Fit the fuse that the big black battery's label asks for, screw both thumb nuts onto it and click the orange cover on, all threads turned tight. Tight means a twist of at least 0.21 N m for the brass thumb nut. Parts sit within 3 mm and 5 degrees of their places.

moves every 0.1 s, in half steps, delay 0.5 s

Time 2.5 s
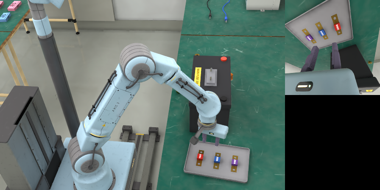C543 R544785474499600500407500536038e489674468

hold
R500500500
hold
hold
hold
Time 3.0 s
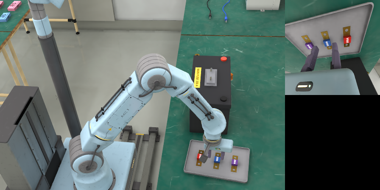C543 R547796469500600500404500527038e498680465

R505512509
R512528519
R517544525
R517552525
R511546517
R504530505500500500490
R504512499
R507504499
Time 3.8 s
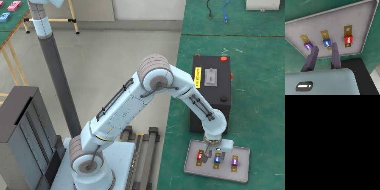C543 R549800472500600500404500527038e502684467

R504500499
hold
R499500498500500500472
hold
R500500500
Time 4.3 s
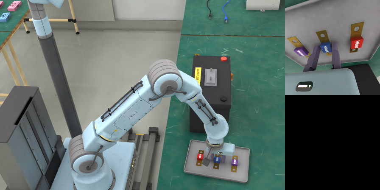C543 R551809475500600500404500527028e506690469

hold
hold
hold
R500484500
R500462500
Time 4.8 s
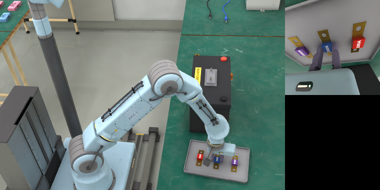C543 R552809474500600500404500527023e506690469

R500434503
R501412507500498500500e450452501
R502398519500496500500
R503396533500496500500
R505400542500496500500
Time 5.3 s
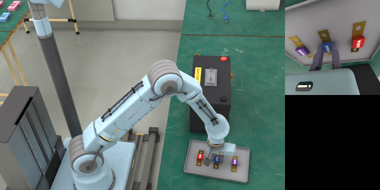C543 R552806475500600500404500527023e504687468

R504402550500496500500
R506410559500496500500
R508418568500496500500
R509426579500496500500
R508434588500496500500
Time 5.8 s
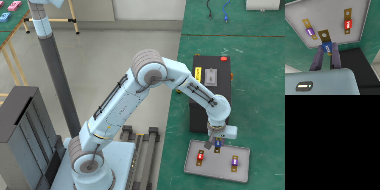C543 R552781480500600500403500525023e490675469

R510450594500496500500
R512460603500496500500
R512476605500496500500e516532556
R513486607501496502500e520540561
R512496603500496500500
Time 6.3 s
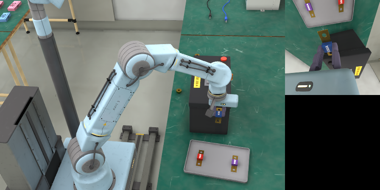C543 R554758498501600500402501521023e484672475

R511502595
R505502575500498500500
R504502548
R502500522
hold
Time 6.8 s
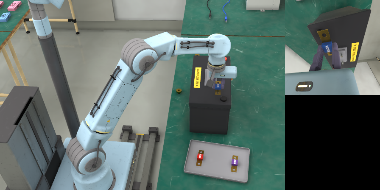C543 R558750527500600500401500517023e489681489

R500500500
R502500499
hold
hold
hold
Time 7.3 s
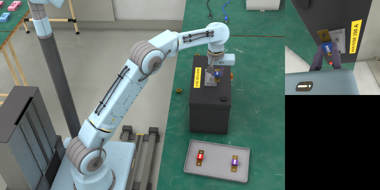C543 R559750541500600499401500516023e492688496

R496502511
R490504526
R484508541500502500500
R480510549
R484516538501502502500
R490518523
R497510510
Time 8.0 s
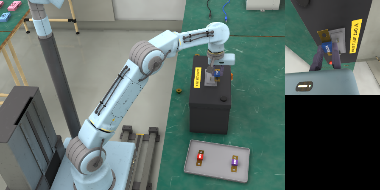C543 R559751542500600500401500516023e491689498

hold
R500500500
hold
R500502500
R500504500
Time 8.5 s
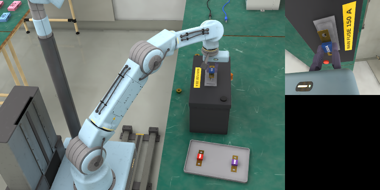C543 R555754552499600500402499517023e491692502

R500508500
R500510500
R500510500
R500510500
R500512500
R500512500
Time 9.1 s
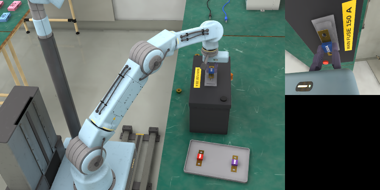C543 R555755552500600500402500517023e491692502

R500510500
R500508500
R500510500
hold
R500500500
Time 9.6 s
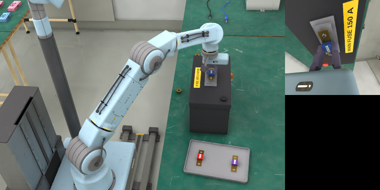C543 R555758552499600500402499517023e492693503

hold
hold
hold
hold
hold
R500500500500500500513
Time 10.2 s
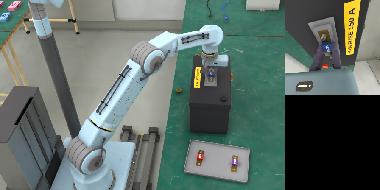C543 R555759552500600500402500517023e492693503

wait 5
R497498500
R496492501
R496480501
R497470500
R497460500
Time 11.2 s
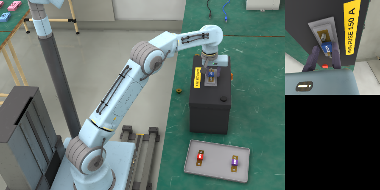C543 R555759552500600500402499517036e492693503

R498456501
R500462500
R500474500
R500488500
hold
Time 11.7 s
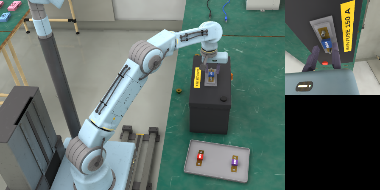C543 R554753552500600500402500517036e490691502

hold
R500500500
B500505500
B500515500
B500527500
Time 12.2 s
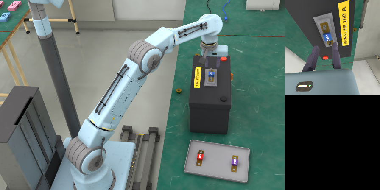C543 R554747552500600500402500517036e490690502

B500536500
B499545500
B499551500
B500557500
B500561500
B499563499
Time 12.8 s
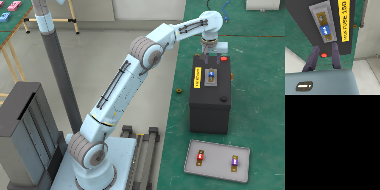C543 R556747562500600500402500517036e492690512

B499564499
B500563500
B500559500
B499555500
B499548500
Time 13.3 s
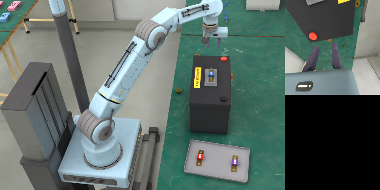C543 R561747593500600500402500517036e497690543

B500540500
B500531500
B500521500
B500510500
hold
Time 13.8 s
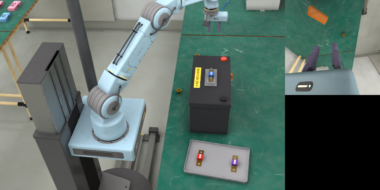C543 R566747625500600500402500517036e502691574

hold
hold
hold
R498502501
R495512504
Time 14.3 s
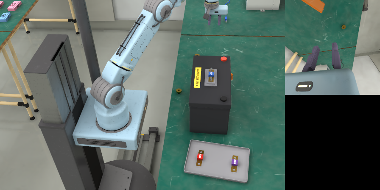C543 R568747635500600500402500517036e504691584

R492526509
R484548518
R476566524500500500504
R472578529
R472584529
R471588531500498500500
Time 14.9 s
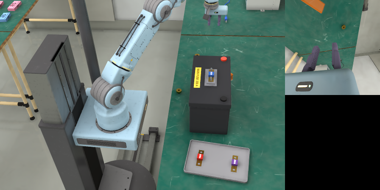C543 R567749635500600500402500518036e504691584

R471586531
R469588529
R469584529
R471578528
R475572527
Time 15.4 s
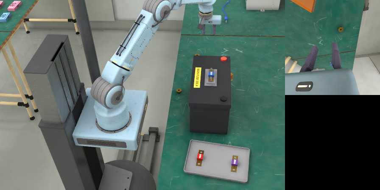C543 R561769642499600500402499517040e503695590

R482554519
R489534511
R495514507
R498504501
hold
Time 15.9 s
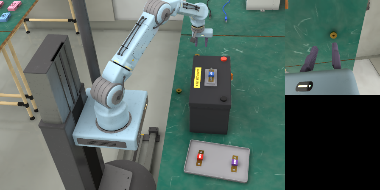C543 R552792650499600500401499517040e503704598

R500500500
hold
hold
hold
R501510502
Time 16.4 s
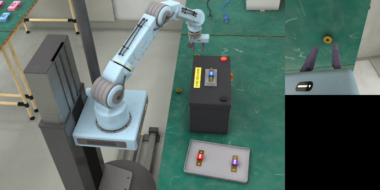C543 R550798652500600500401500517040e503706600

R501524504500498497500
R499536506
R499538506
R500532503
R501520502500500500493
R504510499
R507504499
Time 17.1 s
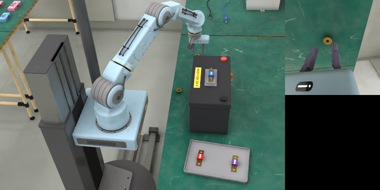C543 R550802653501600500401501516040e504708601

R504500499
hold
R502500499500500500467
hold
R500500500
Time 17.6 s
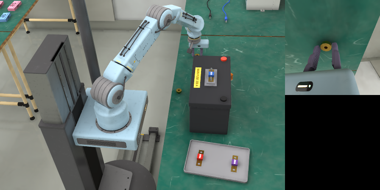C543 R551808654501600500401501516033e505712603

hold
hold
hold
R500482500
R499462498
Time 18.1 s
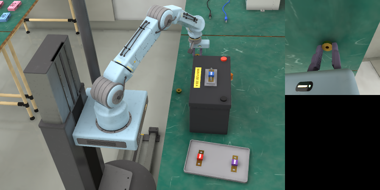C543 R552808653501600500401501516025e505712602

R500436487500498500500e483458485
R501418472500494500500
R500414452500486500500
R502418432498480501500
R503416423498476501500
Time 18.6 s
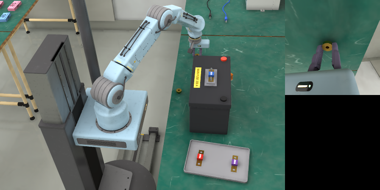C543 R551805654501600500401501516025e504710602

R503418423500474500500
R502420422500474500500
R502422422498474501500
R503426419498474501500
R503432416500474500500
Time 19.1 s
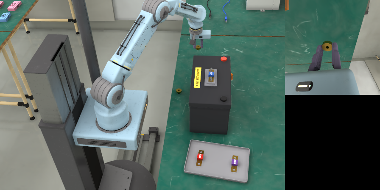C543 R552784641501600500400501504025e500691588

R504438408500474500500
R503444404498472501500
R503454401498474501500
R504462395500474500500
R504472392500474500500
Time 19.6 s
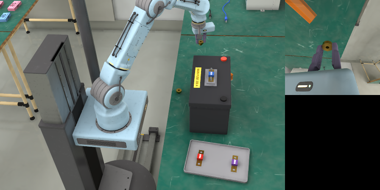C543 R552762620501600500402501479025e495675569

R506480394500474500500
R506490391498472501500e474482457
R505496387497472500500
R504504392500474500500
R504510392500478500500
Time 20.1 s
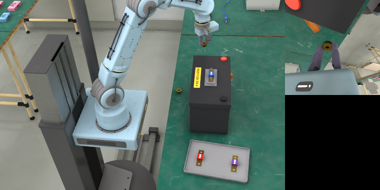C543 R553749592501600500411501455025e487665551

R506514394500482500500
R504512405500486500500
R502508428
R503504452
R501502476
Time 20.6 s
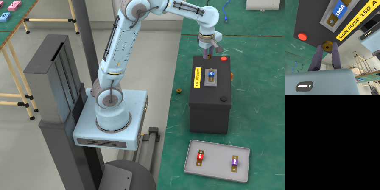C543 R554748562501600500425501434025e482662540

hold
hold
hold
hold
R500500500
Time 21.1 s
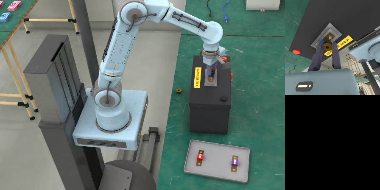C543 R555750542501600501430501429025e482661534

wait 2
R498502501500498500500
R497506502
R497508502
R497508502498500501500
R498508501
R500508500
R499508498
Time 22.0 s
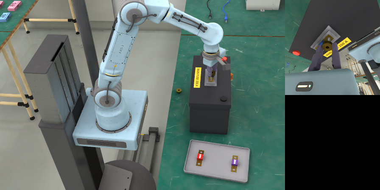C543 R554751542501600500431501428025e482661534

R499510498
R500510500
R500510500
R500510500
R500508500
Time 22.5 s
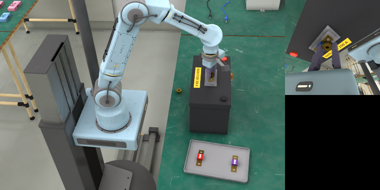C543 R554753542500600500431500428025e483662535

R500500500
hold
hold
hold
hold
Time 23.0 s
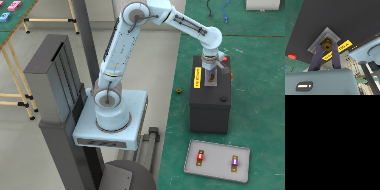C543 R554755542500600500431500428025e484662534

hold
R498500501500532500500
R497500505500566500500
R496500508500586500500
R497500510502596499500
R500500510502600499500
R501500512502604499500
R503500510500604500500
R506500508500604500500
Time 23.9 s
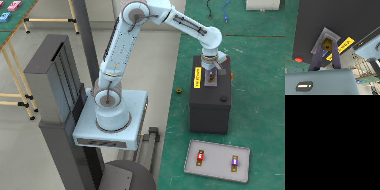C543 R553756543500600500411500454025e483662536

R509500508500604500500
R509500505500604500500
R511500504500602500500e504506528
R512500503500608500500
R513500500500610500500
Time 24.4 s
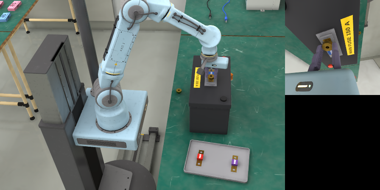C543 R553756546500600500411500546025e483662541

R513500497500612500500
R513500494500614500500
R511500491500616500500
R510500490500616500500
R507500487500614500500e506508533
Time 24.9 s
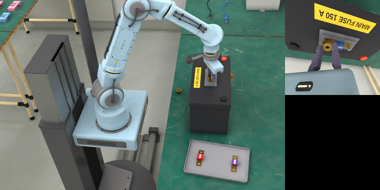C543 R556756547500600500491500600025e485664547

R504500486500616500500
R502500486500612500500
R499500486500612500500
R497500487500616500500
R494500487500616500500
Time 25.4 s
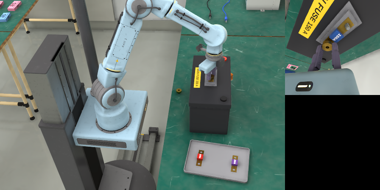C543 R559756546500600500584500554025e487666555

R491502489500616500500e500518548
R490502490500612500500
R491502495500596500500
R492502496500574500511
R496502498500542500500
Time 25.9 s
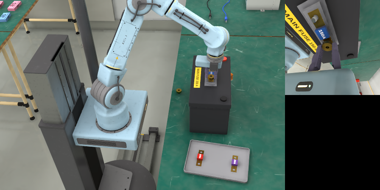C543 R559756542500600500588500452025e488669564

hold
hold
hold
hold
R503500498500468500500
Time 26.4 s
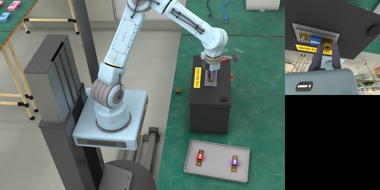C543 R556756541500600500519500402028e488673574

R509500498500432500500
R514498499500406500500
R515500506500390500500
R513500510500384500500
R508500514499382498500
R505500516500382500500
